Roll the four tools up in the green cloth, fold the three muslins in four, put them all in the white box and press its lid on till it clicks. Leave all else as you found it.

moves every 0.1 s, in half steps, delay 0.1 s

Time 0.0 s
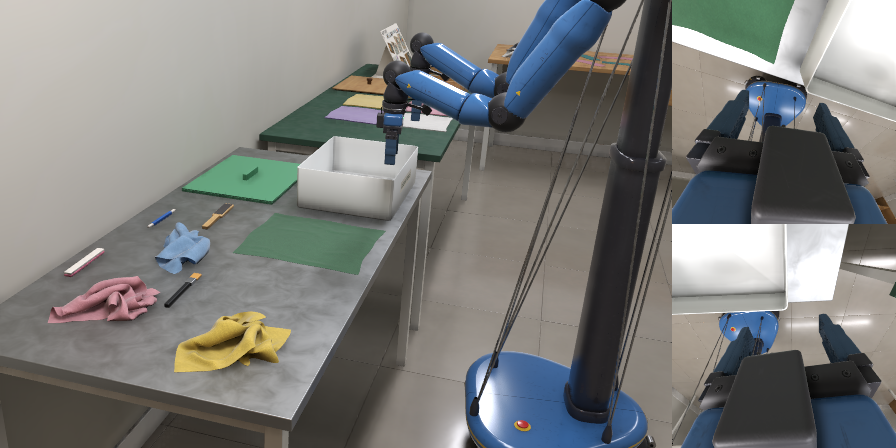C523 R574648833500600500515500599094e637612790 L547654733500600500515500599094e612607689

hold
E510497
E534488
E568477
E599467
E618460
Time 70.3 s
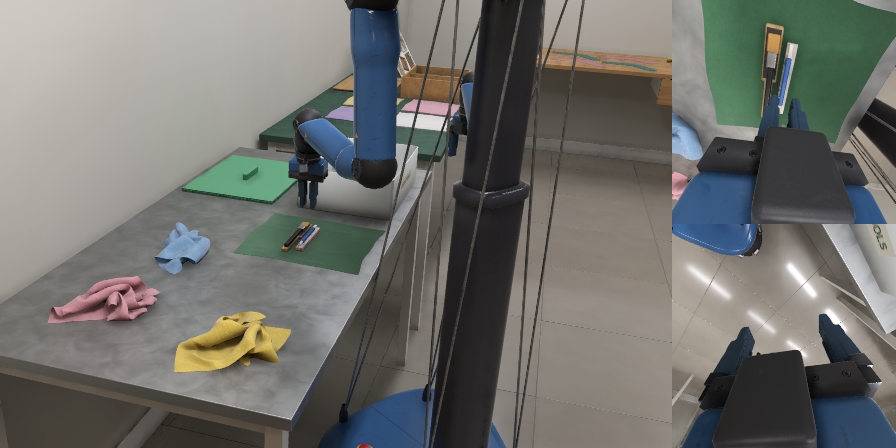C523 R608668781500600500438500578094e607626703 L490679703502599511596502471017e528625626

hold
hold
hold
B500499506
B500496517
B501492530
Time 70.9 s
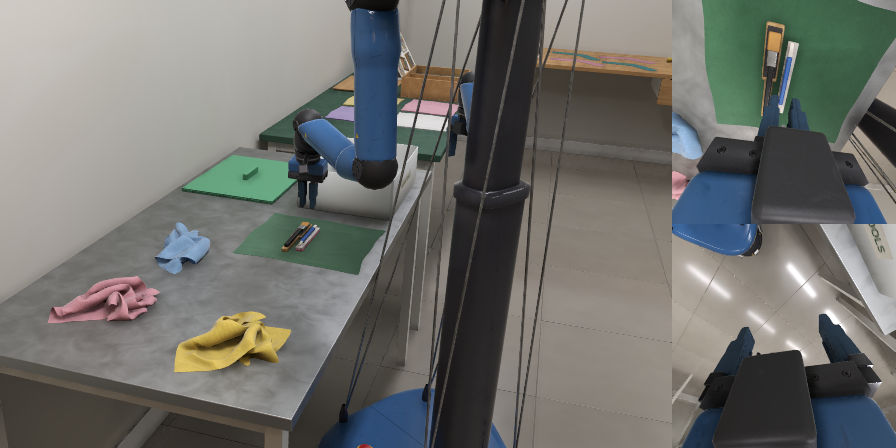C523 R606668782500600500437500578094e606627704 L490679701501599511596502473017e529626626

B501489542
B501486553
B501484561
B502483567
B502482572
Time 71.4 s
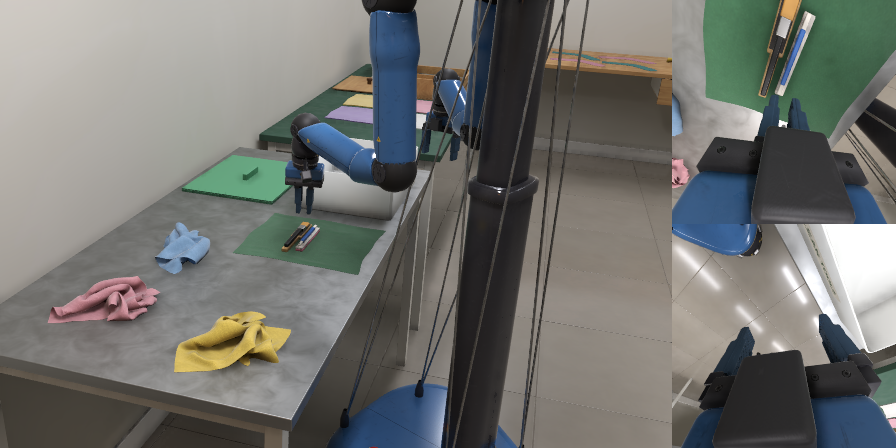C523 R586668791500600500423500564094e602627713 L488679689499599511600502492017e539626623

B502482574
B502482573
B502482570
B502484564
B502486556
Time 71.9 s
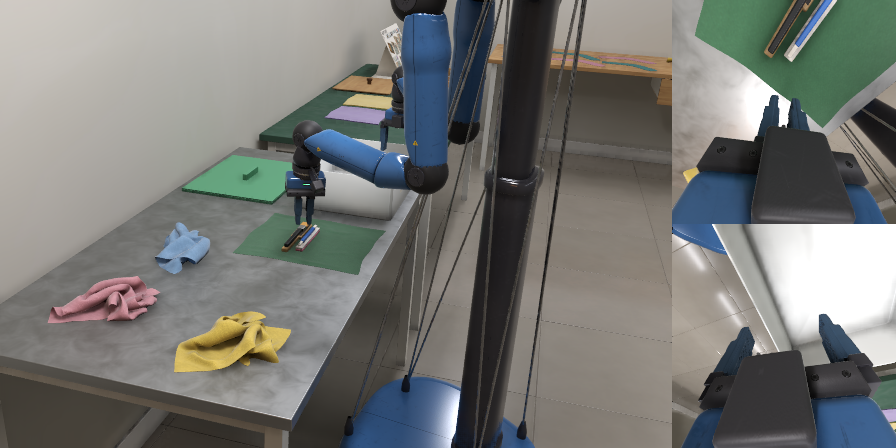C523 R555668796500600500409500541094e592627725 L488679671496599511598502519017e556626621

B501488546
B501491535
R501498498 B500495523
B500498510
hold
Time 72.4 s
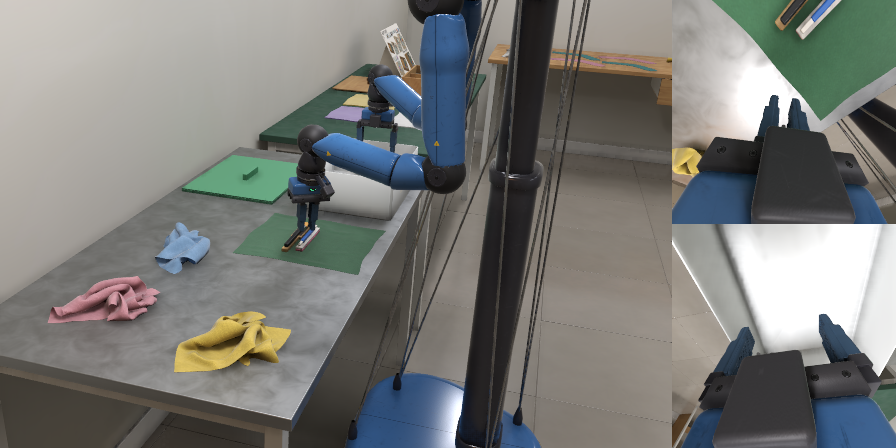C523 R540668795500600500404500527094e584627731 L491679662495599510594502533017e566626622

hold
hold
hold
E493502
E471507
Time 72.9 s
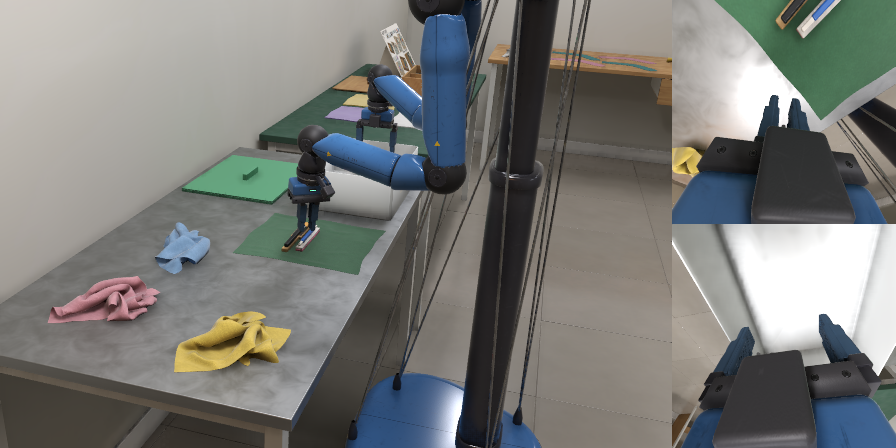C523 R540668795500600500404500527094e584627731 L491679662495599510594502533017e566626622

E439514
E409520
E393524
E396523
E418518
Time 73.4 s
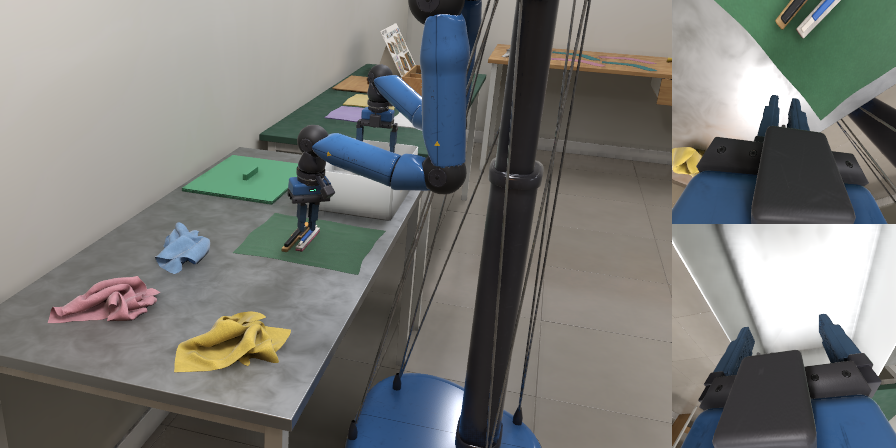C523 R540667795500600500404500527094e584627731 L491679662495599510594502533017e566626622

hold
hold
hold
hold
hold
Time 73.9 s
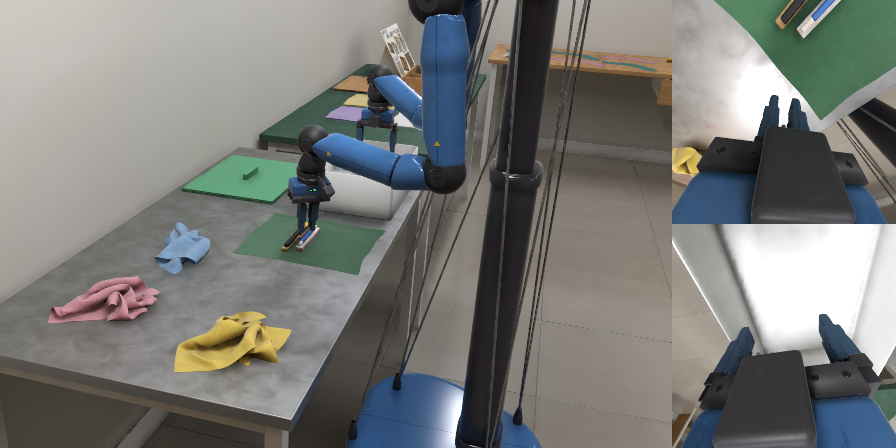C523 R540667795500600500404500527094e584627731 L491679662495599510594502533017e566626622

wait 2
R487498485500500500494 L493500504498504501500
R472496469501500502489 L484500511498508499503
R458496456 L477500515495510497500
R449496448501500502483 L473502516495514497504
R443496441501500504500 L470502519495516497500
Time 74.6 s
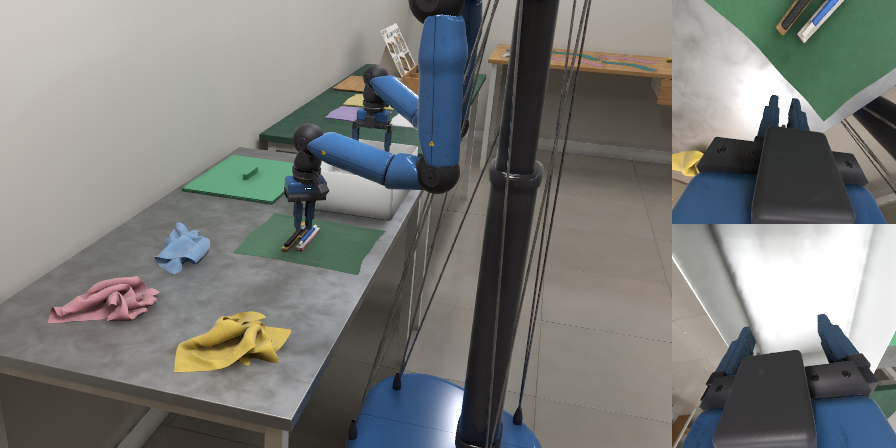C523 R534667789499600500404499528084e586626730 L488679664496600508596502528017e561626624

R438498439501500504495 L467502522493516498506
R435498434 L465504525494516500500
R430496433499502504494 L466504527496518499507
R430496433 L464504527495518497500
R431498435499500502495 L464504525496518499500
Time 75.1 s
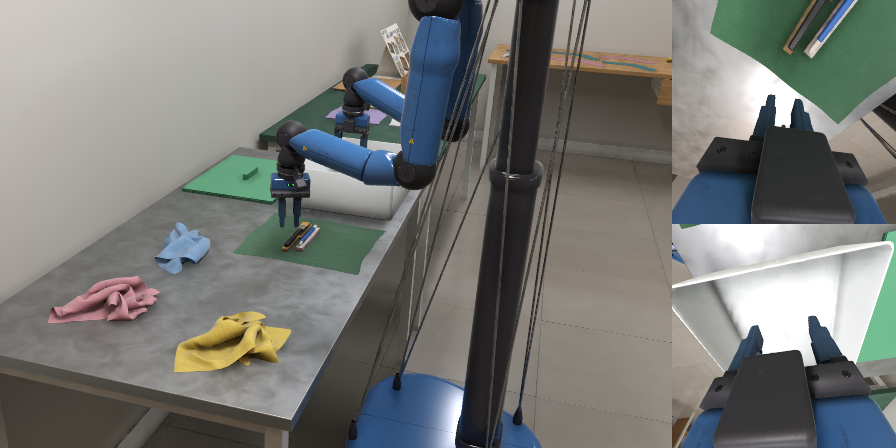C523 R517666771497600502404496528066e586627731 L478680671499600503599501512025e549626631

R430498437 L465506525498516499500
R433498440499500502494 L468506526498514499503
R436500446 L470506525498514501500
R437506449498500501495 L472508525501514502500
R435512450 L472512527500514500500
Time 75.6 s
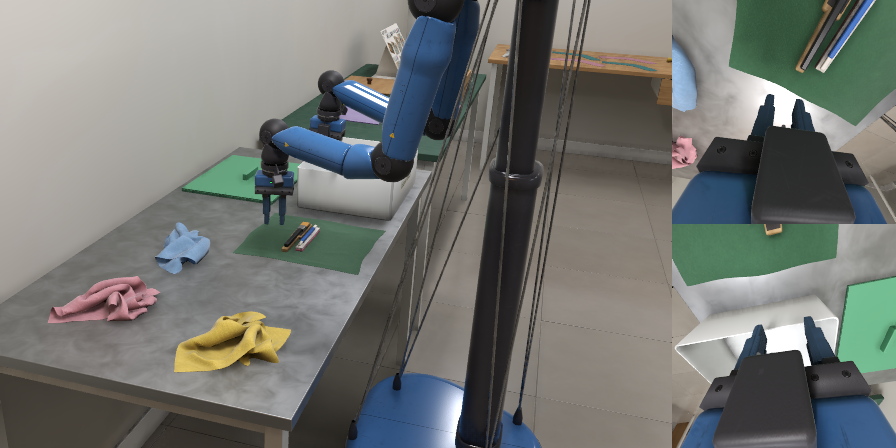C523 R499666754496600502404495528055e576626734 L469682678500600500600500497028e538625638

R434518451499500498495 L470516527500514500505
R434524451499500496500 L470518527501514502500
R435528454497500497495 L470520527501512502500
R440532459498500499500 L474522526500510500500
R448534465499500498496 L478522523502510499503
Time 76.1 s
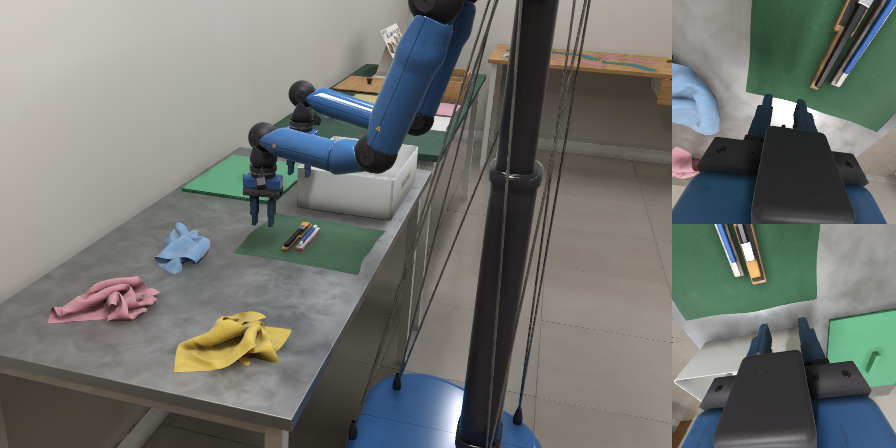C523 R481672740499600501404498528040e560623734 L461687685500600500599500484033e529622644

R459532474499500498500 L482520518502510499500
R468534482 L486518515500508500500
R475540486 L489520512501506502500
R481546491 L490522509501504502500
R484554494 L492522509500504500500
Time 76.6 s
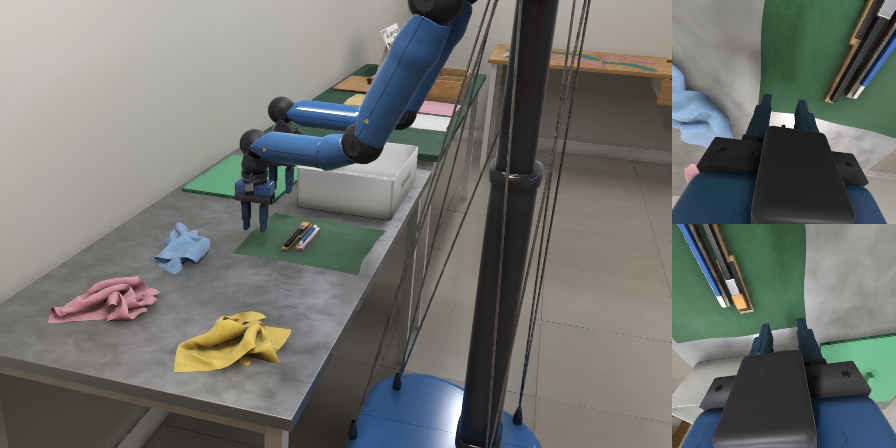C523 R469682733500600501404500528036e549620732 L456693690500600500597500475036e522618648

R484556494 L492522509500504500500
R488554495 L492522507
R491548496 L493518504500502500500
R493536498 L497512503500502500500
R495522497 L499506502
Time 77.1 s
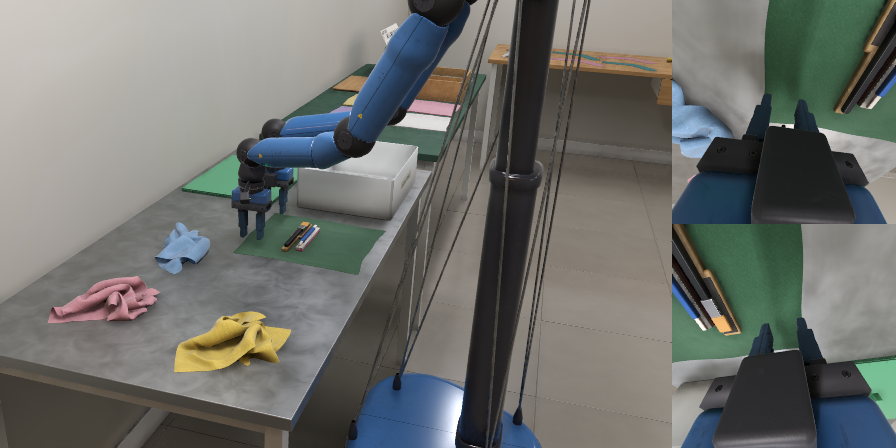C523 R466697732500600500404500528036e542617732 L453700692500600500596500473036e517615651

R499510498
R500502500 L500502500
hold
hold
R500504500 L500504500
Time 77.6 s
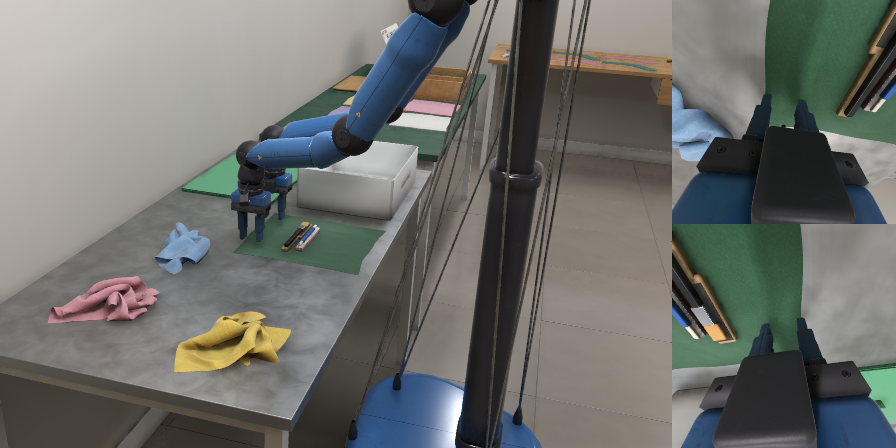C523 R465701732500600500404500528036e541616732 L453701692500600500596500472036e516615652

R500510500 L499508498500502500500
R500514500 L498512499
R500514500498500501500 L498514501
R500512500 L498512501
R500508500 L498508501
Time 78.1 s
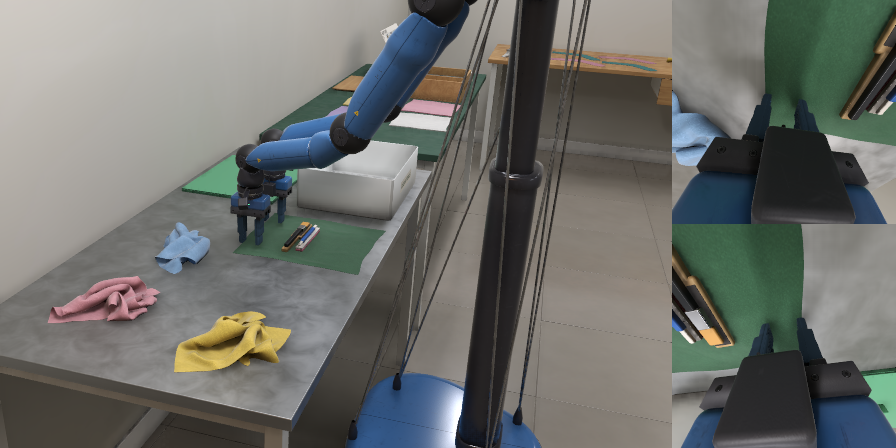C523 R465703732500600500404500528036e539615732 L453703692500600500596500471036e515614653

R500504500
L500500500
hold
hold
R500500500
R500502500 L500502500
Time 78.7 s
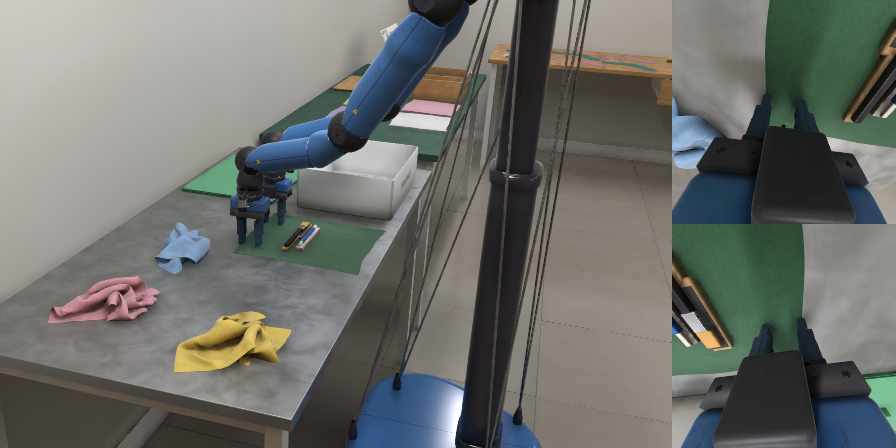C523 R465705732500600500404500528036e539614732 L452705692500600500596500471036e514613653

R500504500 L500506500
L500506500
L500504500
R500502500 L502506499
R498504501
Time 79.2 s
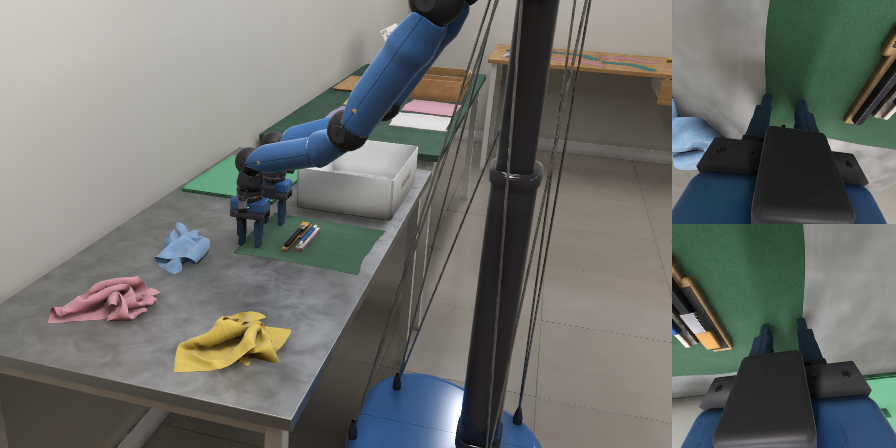C523 R465705732500600500404500528036e538614732 L452705692500600500596500471035e513613654

L502504499
R500506500499500498495 L502504499500500500496
R502506499 L504506499
R506506498500500500490 L504506499500500500491
R506504498 L506506498
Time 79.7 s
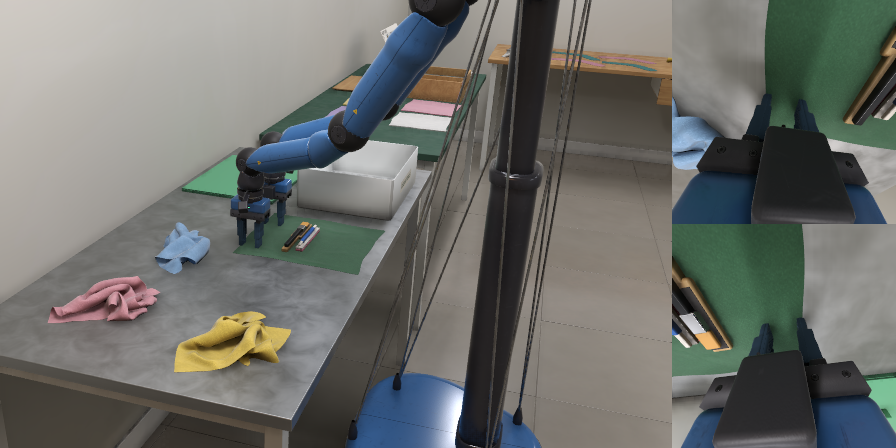C523 R465705732500600500404500528032e537614732 L452705692499600500596501471035e514613654

R506504500499500498497 L508506498499500498490
R506506498 L506506498499500498496
R506506498500500500495 L505506496500500500493
R508506498 L507506496
R508506500499500498495 L507506496499500498495
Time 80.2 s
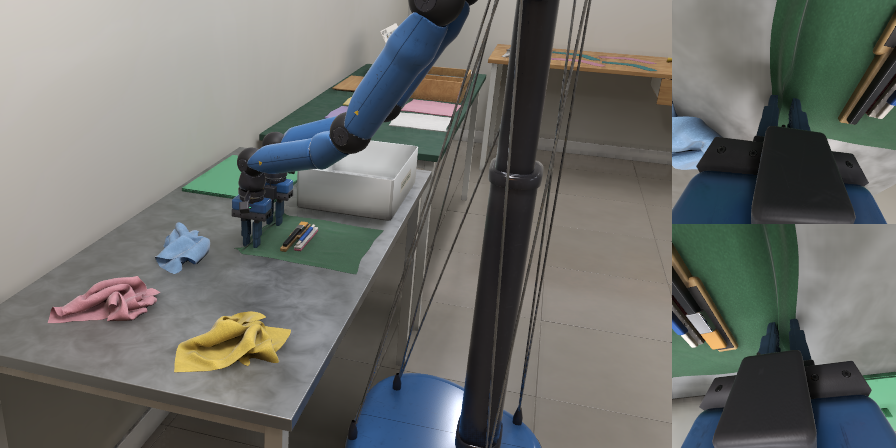C523 R466705731499600500404499528018e539615732 L453705692499600500596501471018e515614653

R508506500 L506508498
R506506498499500498496 L506506498500500500496
R506506498
R508506498500500500497 L507508496499500498497
R508506500
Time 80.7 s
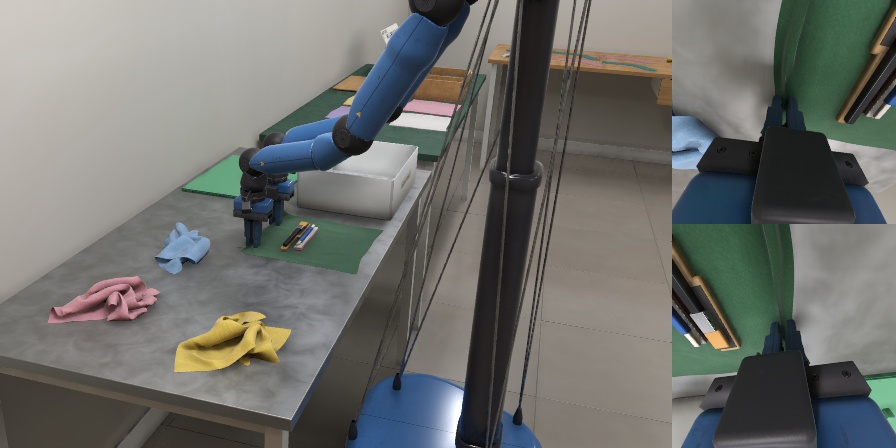C523 R467705731500600500404500528005e540615732 L454705692499600500596501471006e516615652

R508506500499498498495 L507506496499500498495
L507508496
R506506500 L507508496
R506508500
hold
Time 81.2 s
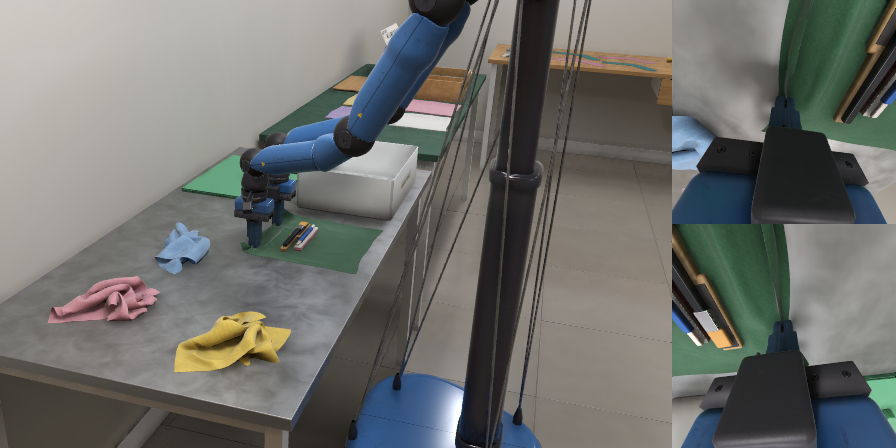C523 R468705731500600499404500528002e541616731 L455705692500600501596500471002e517615652

L503506497
hold
R504506501
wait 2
R504496501502502501500 L503496497499500502500
R506484500 L507486496499498504500
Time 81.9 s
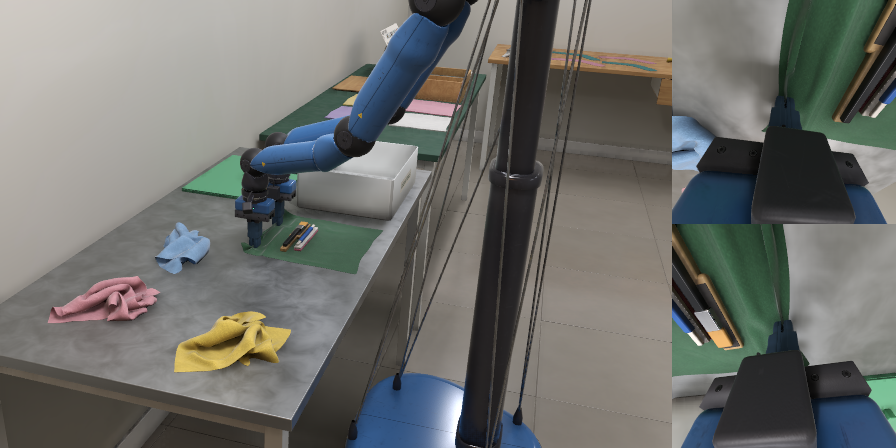C523 R468705731500600500404500528002e542616731 L456705691500600500596500471002e517615652

R508472498502500506500 L510474497502498506500
R510468497502500508500 L512468497502500508500
R512470497504500507500 L515468496502500508500
R512474497504500507500 L515472496502500508500
R515476496503500510500 L517476495503500510500
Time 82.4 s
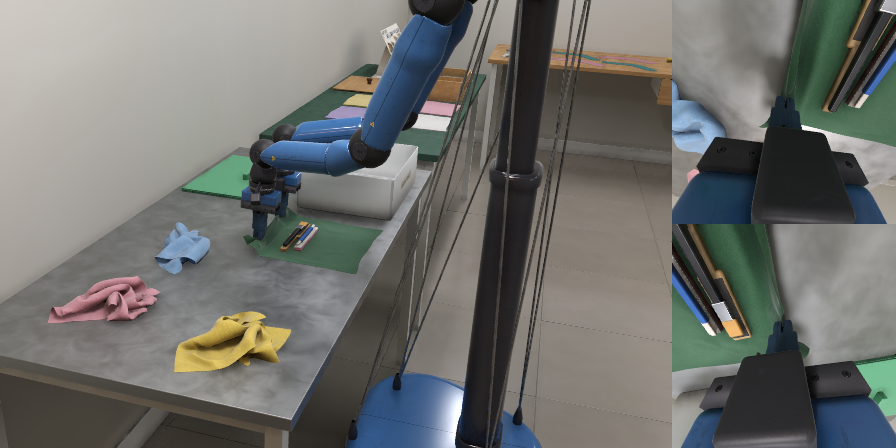C523 R470698730494600502404493528002e551620731 L459698691493600502596507472002e526620647

R519476494503500512500 L517478495503500512500
R521478494503500512500 L519480492503500512500
R523482493503500512500 L522482491503500512500
R523490493503500512500 L525488493503500512500
R523494493503500512500 L523494493503500512500
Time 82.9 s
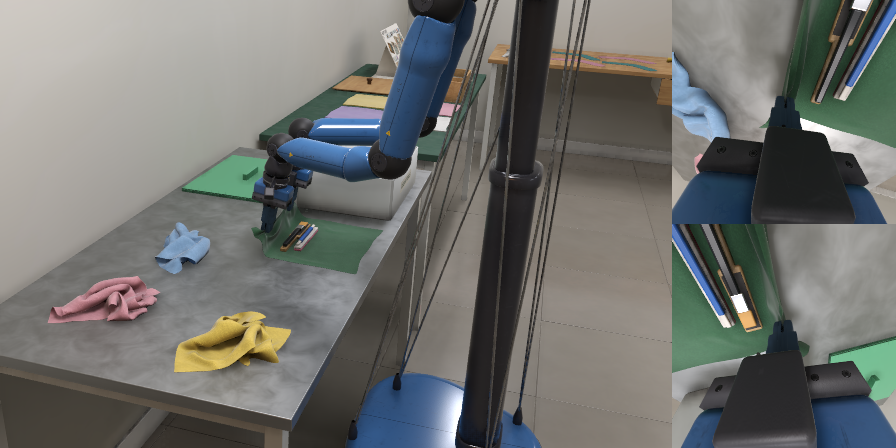C523 R476692729483598505406482528002e564624730 L464692689482598505594518473002e538624640

R523498493504500513500 L523498493503500512500
R525500493504500513500 L525500493504500513500
R527500492503500512500 L525500493504500513500
R527498492503500512500 L527500492504500513500
R527498492504500513500 L527498492504500513500
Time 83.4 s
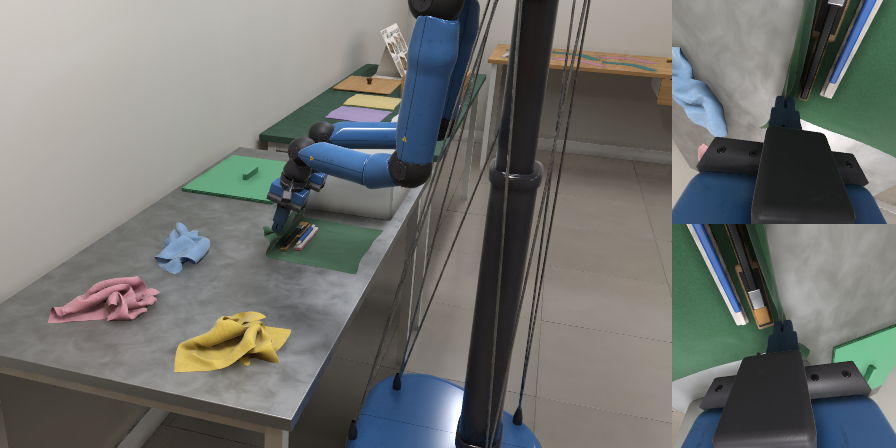C523 R483691727472596509408470527002e577626731 L471692687471595508592530473002e549626632

R526500490504500513500 L527500492503500512500
R527504492504500513500 L527502492503500512500
R527506492504500513500 L526506490504500513500
R529510492504500513500 L529512492504500515500
R531514491504500513500 L529516492504500515500
